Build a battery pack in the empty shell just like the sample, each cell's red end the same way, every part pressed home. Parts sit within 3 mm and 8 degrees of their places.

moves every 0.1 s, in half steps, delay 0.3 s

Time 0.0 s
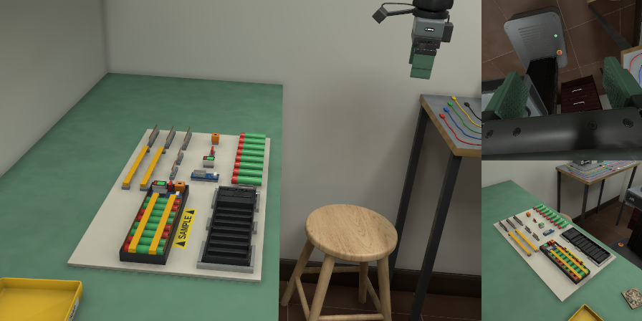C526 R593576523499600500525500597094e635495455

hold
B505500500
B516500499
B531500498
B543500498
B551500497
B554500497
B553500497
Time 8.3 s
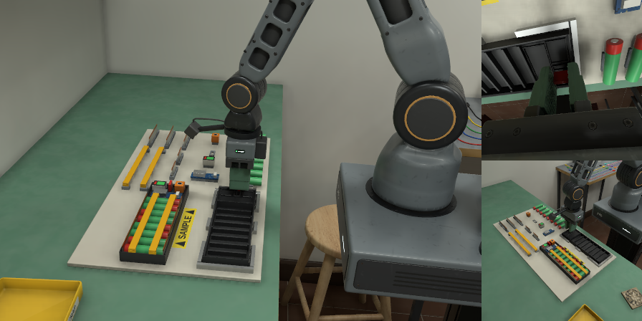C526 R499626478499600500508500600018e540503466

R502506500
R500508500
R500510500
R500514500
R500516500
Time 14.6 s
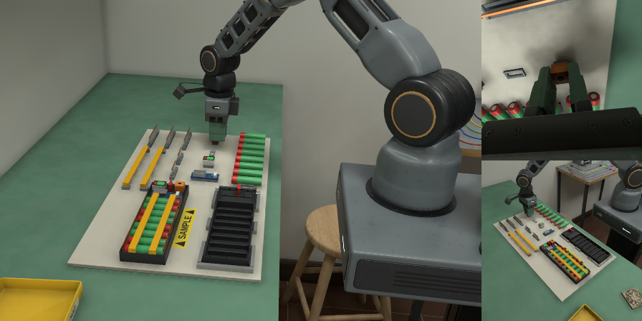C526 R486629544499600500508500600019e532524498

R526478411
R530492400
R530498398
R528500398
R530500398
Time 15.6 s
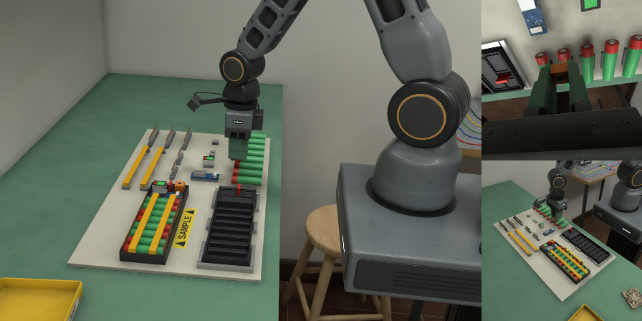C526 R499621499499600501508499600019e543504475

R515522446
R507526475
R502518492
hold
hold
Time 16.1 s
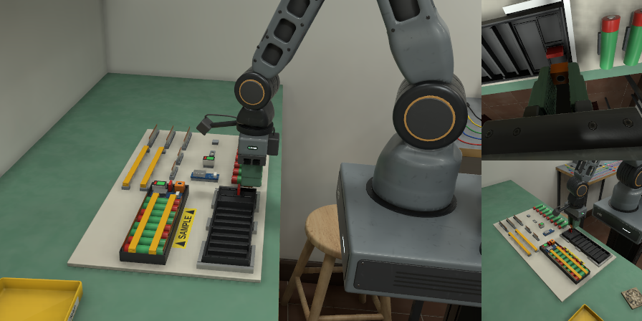C526 R505625478500600500508500600019e545501465

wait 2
R500504502
R500508502500498500500
R500510502
R500508500
R500508500
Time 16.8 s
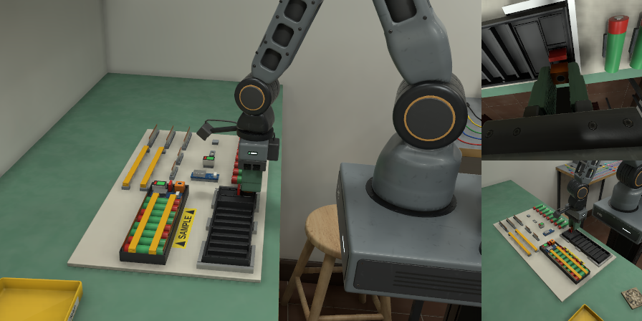C526 R505627478500600500508500600019e542502466

R500508500
R500510500
R500514500
R500516500
R500518500
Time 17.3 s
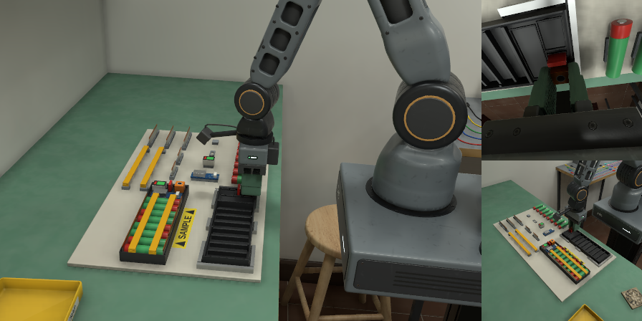C526 R505629478499600500508500600019e541503466

hold
R500516500
R500508500
R500500500
R500498500
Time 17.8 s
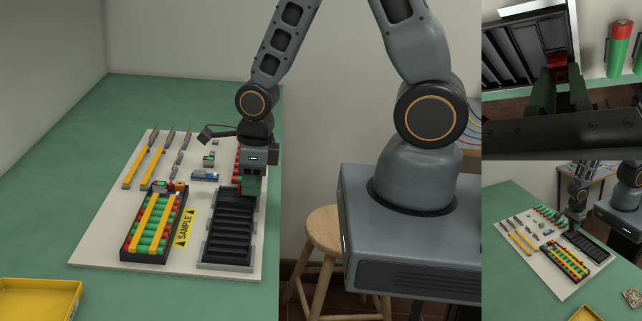C526 R505629478499600500508500600019e541503466

hold
hold
R500500500500500500510
R500500500500500500505
hold
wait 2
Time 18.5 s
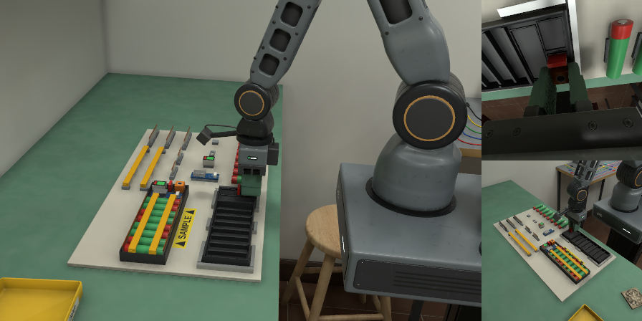C526 R505629478500600500508500600019e541503466

hold
R500490502
R500474502
R488466518500500500506
R469470545
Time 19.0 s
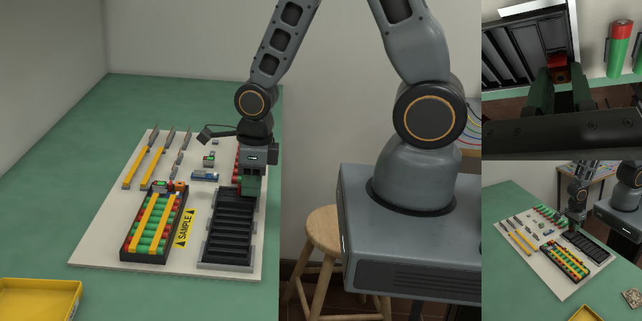C526 R505628478500600500508500600024e542502466

R454482568
R448494579
R445498583
R443500582
R446504579
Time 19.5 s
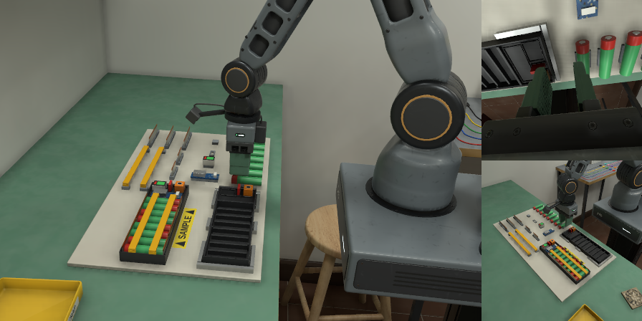C526 R496622492500600500507500600030e542503471

R451508574
R462514556
R480522531
R492520511
R497510504
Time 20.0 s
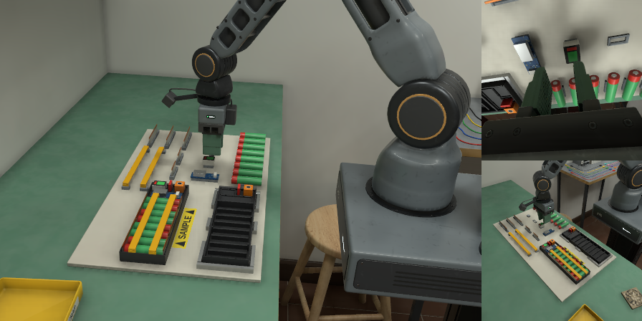C526 R483623512500600499507501600030e533512481

hold
hold
hold
R500510498
R500518498
R500520500
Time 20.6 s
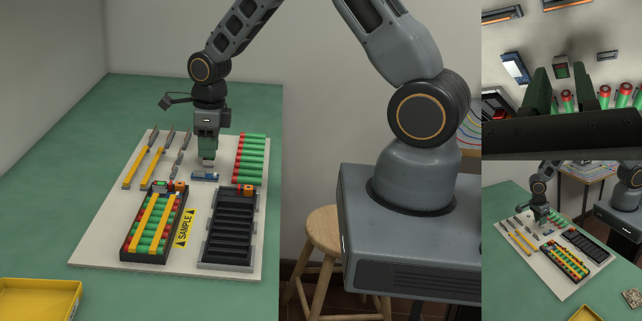C526 R482626514500600500507500600030e531514483

R500518500
hold
hold
R500500500500500500470
hold
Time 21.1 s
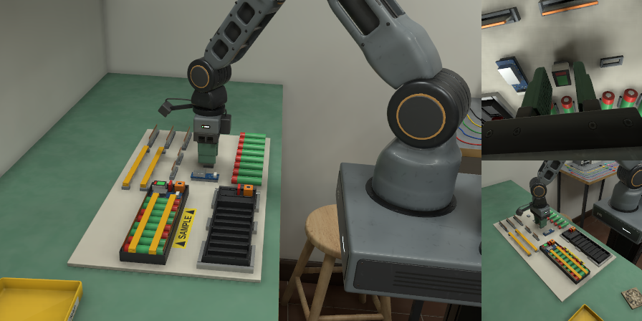C526 R482630514500600500507500600030e529516484

hold
hold
hold
hold
hold
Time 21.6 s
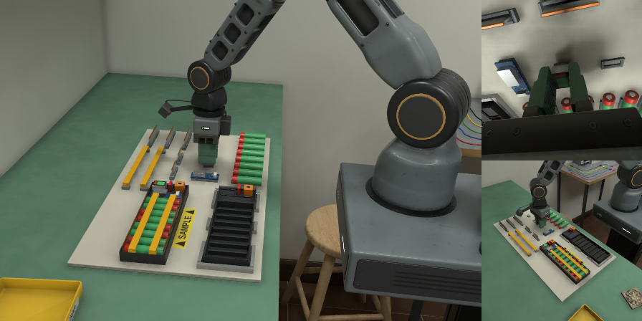C526 R482630514500600500507500600019e529517484

hold
R500484498
R502468492
R507460473
R516462450
R524474431
R526490418
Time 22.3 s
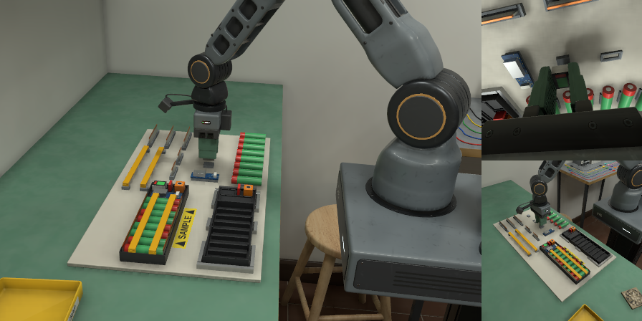C526 R482625511500600500508500600019e532513481

R530498412
R530502412
R526508421
R521514437
R514520462
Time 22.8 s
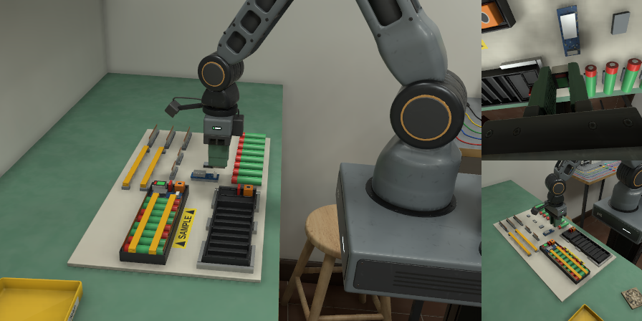C526 R490621488500600500507500600019e539505469

R505522483
R501516494
hold
hold
hold
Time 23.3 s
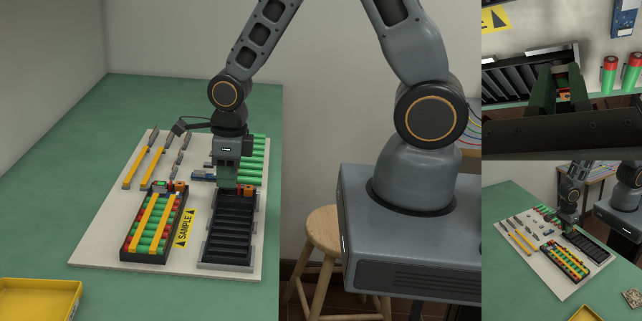C526 R493626479500600500507500600019e538505466

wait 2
R500504502500502500500
R500508502
R500508502
R500508500
R500508500
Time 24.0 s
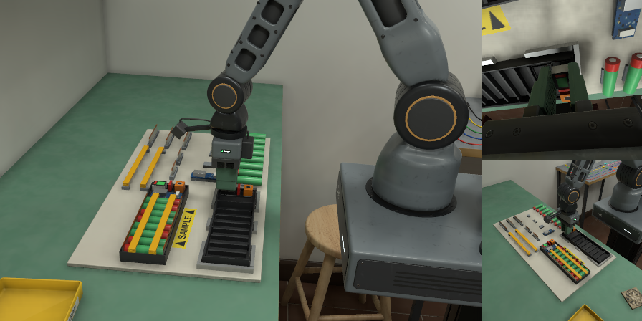C526 R493627479500600500508500600019e537505466

R500508500
R500510500
R500514500
R500518500
R500518500
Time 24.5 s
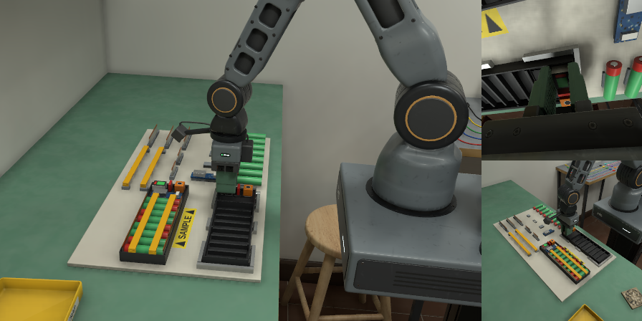C526 R493628479500600500508500600019e535506466

hold
R500516500
R500508500
R500500500
hold
hold
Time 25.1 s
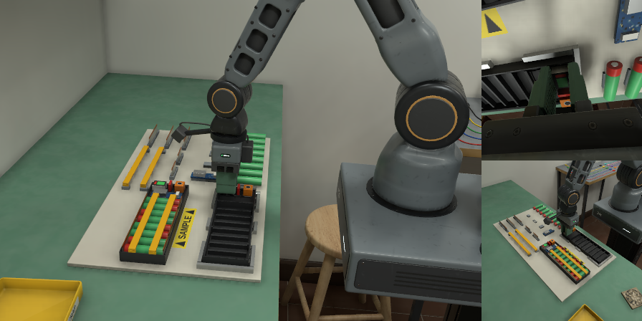C526 R493629479500600500508500600019e535506466

hold
R500500500500500498510
R500500500500500498505
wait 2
R500498500
R500482502500496500500
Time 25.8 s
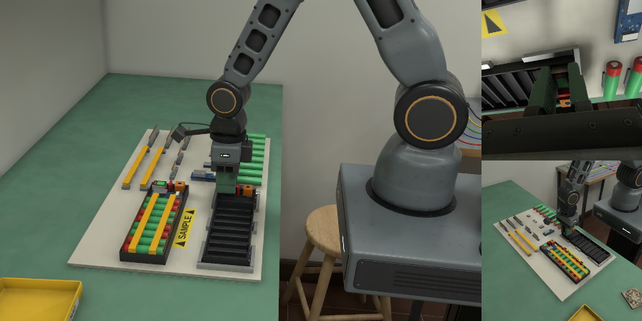C526 R493629479501600500508500600020e535506466

R495468507500486500512
R486470518500462500500
R477480526498438500500
R474488529498426500500
R476494528500424500500
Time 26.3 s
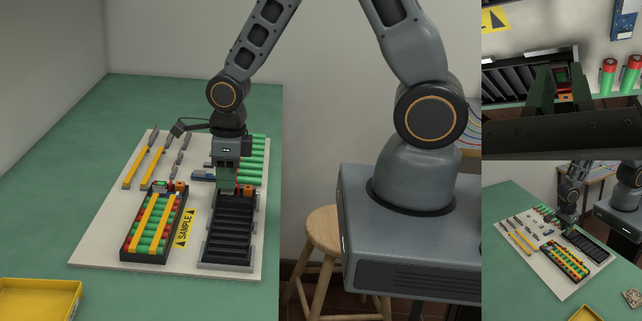C526 R493625480501600500503500600024e537505466

R478498528500426502500
R478500526500426502500
R477502526500424500500
R476502528500424500500
R476508530500426500500
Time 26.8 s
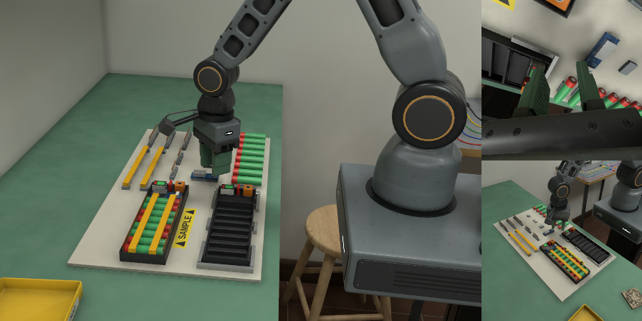C526 R486622488500600499435500576036e536507470

R476512530502430502500
R482520521502448502500
R489524512500470500500
R495516505500486500500
hold
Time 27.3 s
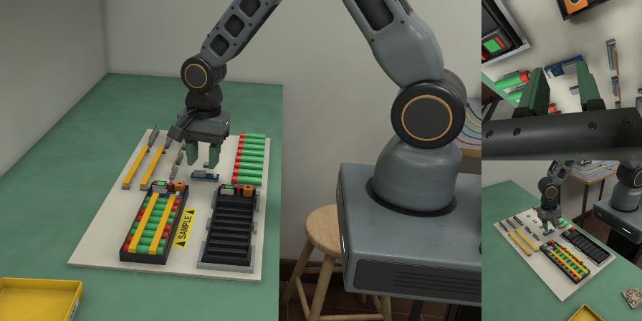C526 R479624496500600500402500517036e531511474

hold
R500508500
R500516500
R500518500500502500500
R498514500
